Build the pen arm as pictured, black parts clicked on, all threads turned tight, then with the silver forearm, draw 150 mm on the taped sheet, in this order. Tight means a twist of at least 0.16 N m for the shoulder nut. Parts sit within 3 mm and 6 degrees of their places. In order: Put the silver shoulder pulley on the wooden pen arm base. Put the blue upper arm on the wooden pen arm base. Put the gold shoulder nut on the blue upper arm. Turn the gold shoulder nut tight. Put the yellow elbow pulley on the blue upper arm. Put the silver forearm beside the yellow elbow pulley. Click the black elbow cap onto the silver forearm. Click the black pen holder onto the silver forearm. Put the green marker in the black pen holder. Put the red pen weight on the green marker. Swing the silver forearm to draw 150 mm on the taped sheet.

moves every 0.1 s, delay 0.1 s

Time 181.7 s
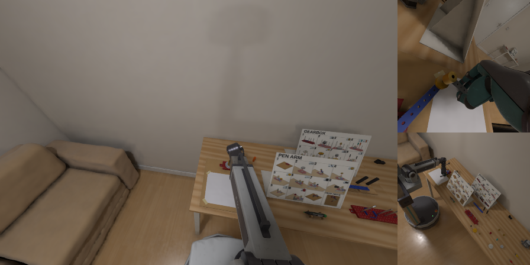C543 R573700356495599490582499442012t515534621i524560622m505561622r492529564l483530557e550645350

hold
Ri499495499m500492497
R501500500499500501500t502508497i499498499m500496498r500500499
Rt500499500i500501500m499500500r500501500l501500500
Rm500501500r499500500l499500500
Rr499500500l499500500
Rt500500499i500501500m500501500r500500499l500500501
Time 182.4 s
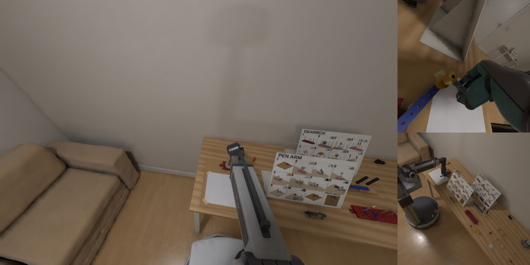C543 R573700356494599489582499443015t514532622i524561623m505563622r492529565l482530557e550644350

Rt500499500i500502501m500502500l501500500
Rt500495500i500506501m500505500r500500501l501500502
Rt501494500i500508500m501506500r500500503
Rt501496500i500506500r500501510l500501508
Rm501502500l500501506
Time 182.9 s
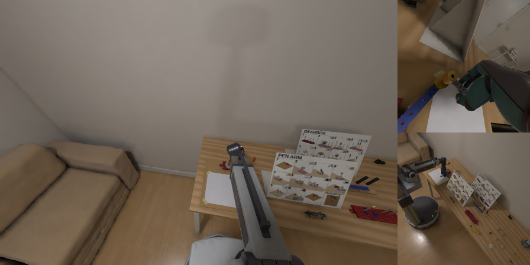C543 R573700356494599489582499442026t515527621i524568624m506568623r492529567l482530558e550645350

Rr499502508l500502510
Ri499500500r499502505
Rl500501506
Rl500501502
Rl500500502
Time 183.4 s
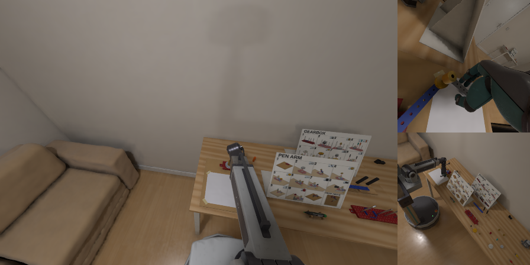C543 R573700356494599489582499442028t515526621i523569623m506569623r491531578l482532570e550645351

hold
Rt500499501i500498500
R501495501502500499500t500502501i500494500m500497501
R501487500504500498500t500504500i500493499m500496500
R503479504505500497500t500505500m500495500
R506475511506500497500t500505500m500495500
R510480519505500498500t500504499i500499500m500498499
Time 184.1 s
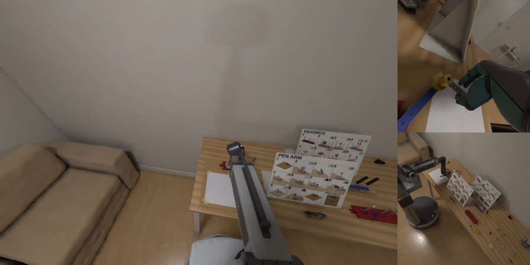C543 R573694357497600495582499442019t515530622i523562622m506565623r491531579l482532570e550638349

R514489524t501516494i499492499m499492497r500499496l501500498
R513499521t500501500i501500500m500499500r500500499l500501501
R508505512t501507498i500499500m500496499r500499498l500500499
R503507505t499493503i501504501m501503502r500500501l500501502
Rm500502501
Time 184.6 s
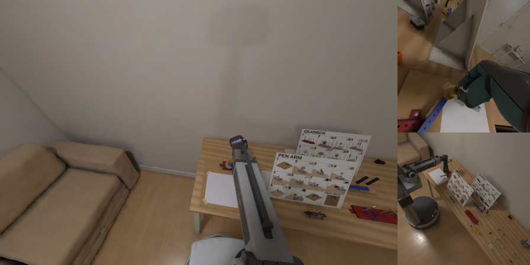C543 R578691366498600498582500442006t516538620i523560622m506560622r491531578l482532569e553637356

hold
Ri500501500l500500501
hold
R501501500
R501503500
R501504501
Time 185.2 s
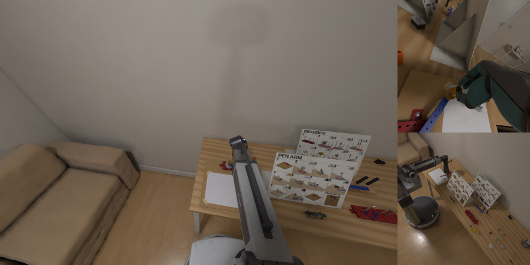C543 R578692366498600498582500442014t515533622i524562623m506562623r491531579l482532570e553638356

R500504501
R500504500
R501505500
R501505501
R501505501
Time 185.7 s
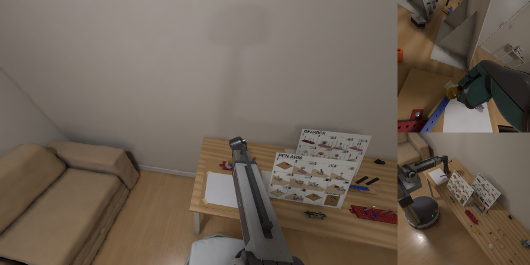C543 R578694366498600498582500442014t515532622i524562623m506562623r491531579l482532570e553639356

R500506501
R500507501t501501500
R500508501t501502500
R501509502t500503499m501501501
R501506502t500504499
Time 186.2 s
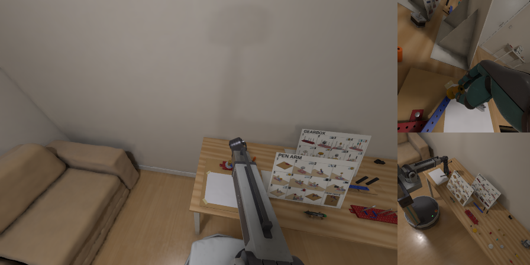C543 R578696366498600498582500442018t515530623i524564623m506563623r491531579l482532570e553641356

R500505501t500505499
R500504500t500505499i499497500m500498500
hold
Rt500506498i499496499m500497499
hold
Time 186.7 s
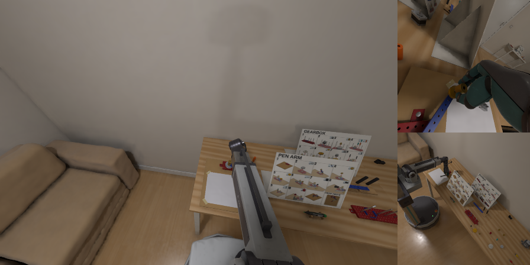C543 R578698366498600498582500442018t515531623i524564623m507564624r491531579l482532570e553642356

Rt500505498i499497499m500496498
R501501501499500500500t501512496i499493499m499492497r500500498l501500499
R501500501498500501500t502521492i499489497m499488495r500499496l501499496
Rt503527488i498485496m499485493l502499496
R501500500499501501500m499485494r500499496l502499496
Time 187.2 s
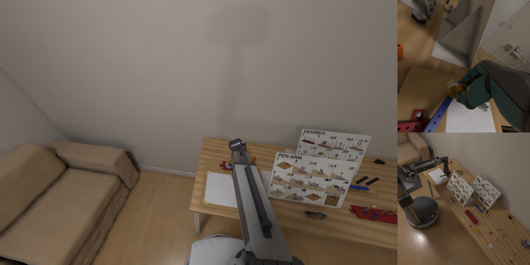C543 R578698366498600497582500442016t515532622i524563623m506563623r491531577l482532568e554642357

Rt503526489r500499496l502500496
Rt502523491i498489497m499487495r500499496l501499496
Rt502519493i499491498m499490496r500499496l501499496
Rr500499496l500499496
Rr500499496
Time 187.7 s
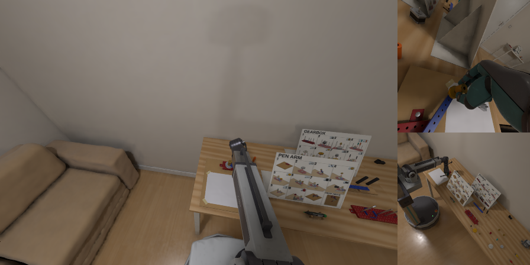C543 R578698366497600496581500442016t515532622i524563623m506563623r491529572l484530561e554642357

R501500501499499501500i498491498r500499496l500500498
R501500501498499502500r500499496l500501498
R502500501496500502500r500500496
R502500502495500503500
R502500502495500504500r500500497l501500499
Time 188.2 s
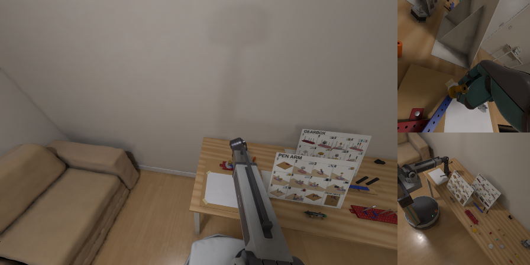C543 R578698366495600492582500442016t515532622i524562623m505563623r492528567l483531557e555642359

R502500501495500504500
R501500501496500503500
R501500501497500502500
R501500501497500501500t502520493r500501498
Rm501490496
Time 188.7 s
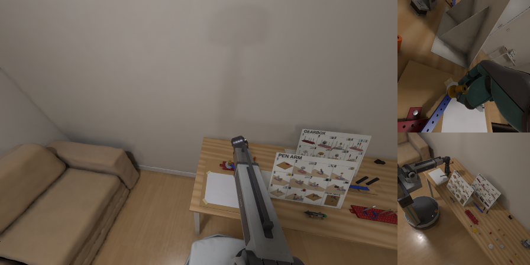C543 R579698366490598486582500442016t515531622i524562623m505563623r492528565l484531556e557643363

Rr500501498
hold
hold
hold
R501502501t502521492i498491498r500500498l500500501
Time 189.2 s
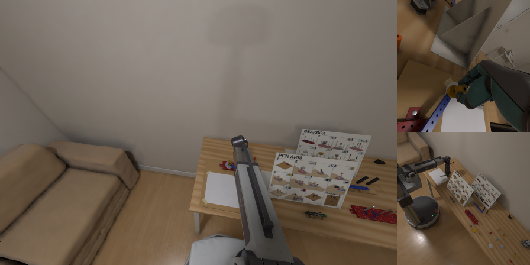C543 R579698366490598484582499442016t515531622i524562623m507563624r492529565l484531556e557643363

R501503501
R501504501t503522491m499489495
R500505500
R500505500
R501505500t504523490i498490497m499488495
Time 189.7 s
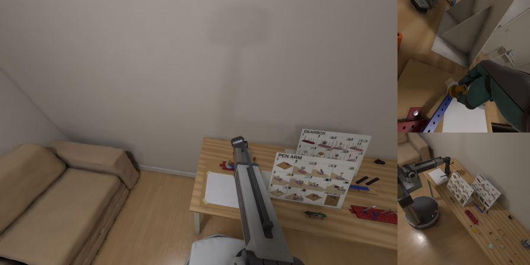C543 R579700366490598484582499442016t514531622i523562623m507563623r492529564l483531556e557645363

R501504501t504524490
R501504501i498489497
R501504500t504526489i498487497m499486494
R501504500t504527488
hold
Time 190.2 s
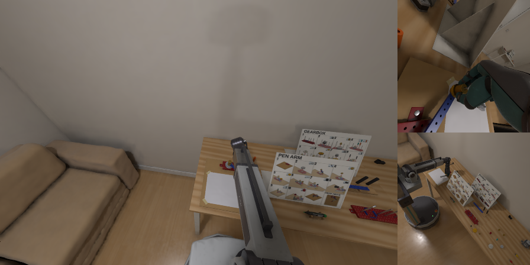C543 R579702366490598484581499442015t515532622i523562623m506562623r492529564l483531556e557646363

hold
hold
R501502501
R501503501
R500504500
hold
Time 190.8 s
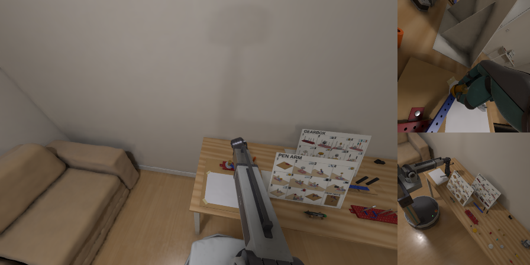C543 R579702366490598484581499442015t515532622i523562623m505562623r492529564l483531556e557647363

R501500501
Rt503527489
hold
hold
hold
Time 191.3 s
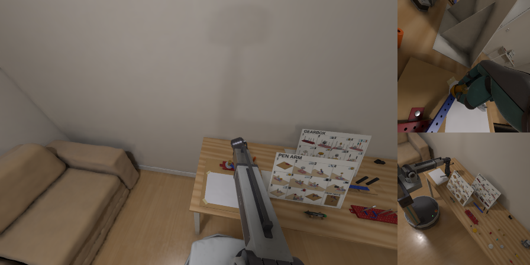C543 R579702366490598484582499442015t514531622i523562623m505562623r492529564l483531556e557646363

hold
R500501500t501514495i499494498m500494497r500500499
Rt501500500i500501500m500501500r500500499l499500500
Rt500499500r499500500l500500499
Ri500501500r499500500l501500500
Rt500500499m500501500r500500501l501500500
Rt500499500i500501500m500501500r501500500
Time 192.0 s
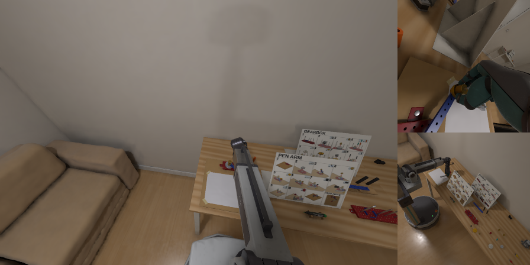C543 R579702366490598484582499442020t514529622i523564623m505564623r492529565l483531555e557646363

Rt500496500i500505500m500505500r501500500l500500501
Rt500493500i500511500m500508500r500500504l500499505
Rt501495500i500507500m501506500r499502509l500500508
Rl500500509
Rt501500500i500499500r499501506l499502509
Rr500501503
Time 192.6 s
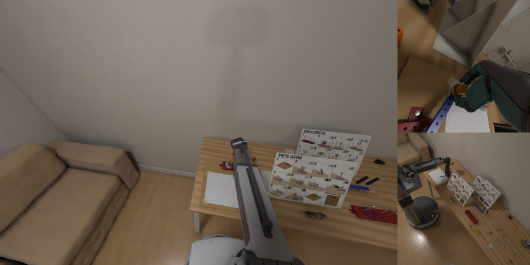C543 R579702366490598484582499442034t515523622i523572623m506571623r492530573l483530564e557646363

R501496501t500501500r500501503l500501505
R501490501r500501503
R501486500l500501502
R500485500l500501502
R500489500
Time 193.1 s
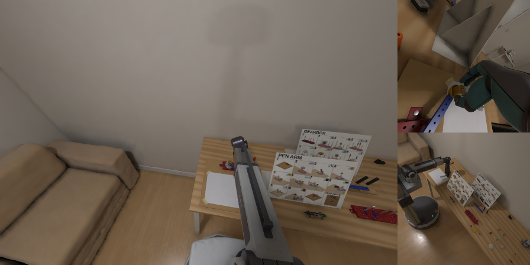C543 R579698366490598484582499442032t515524622i523571623m506571623r492531578l482532570e557642363

R501494500i501500500
hold
R501500501
hold
hold
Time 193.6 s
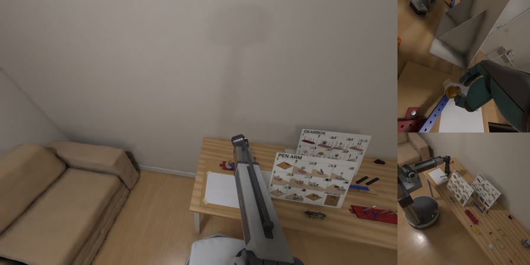C543 R579695366490598484582499442032t515524622i524571623m506571623r492531579l482532570e557641363

R501491500i500499500m500499500
R501480499501500500500
R504468495501499500500
R508459489502498500500
R516456479
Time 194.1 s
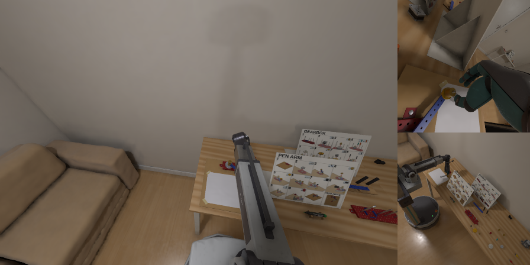C543 R580686365490598486582500443031t515524622i524570623m506570623r492531579l482532570e558630359

R524458470501499499500
R534462469
R541467472
R544474478
R542480484498501500500
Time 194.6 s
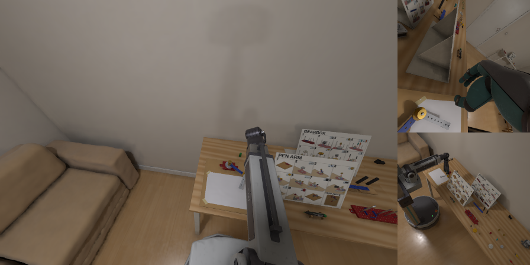C543 R595666351490599487583501444031t515524622i524570623m506570623r492531579l482532570e571615345

R533486490
R522491494
R511495497
hold
hold
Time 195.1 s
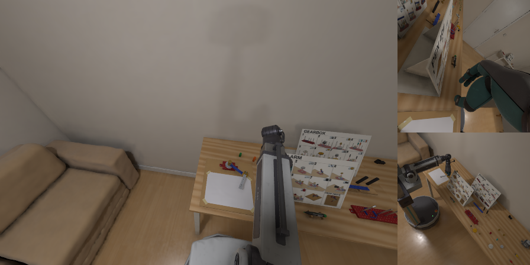C543 R607660347490599486582500443031t515524622i524570623m506570623r492531579l482532570e579611343

hold
B499498500
B498494500
B496487500
B493480500
